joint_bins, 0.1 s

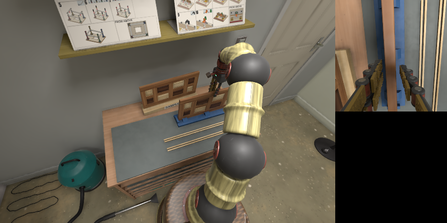R joints 35 23 31 64 0 61 58, 591 -393 253, 0 -1 -100, -100 4 0, 33. Torso joints 263. Camera 48 159 947, 57 -22 -79, -36 -93 0

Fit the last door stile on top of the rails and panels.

128 126 127 129 128 130 128 63 128
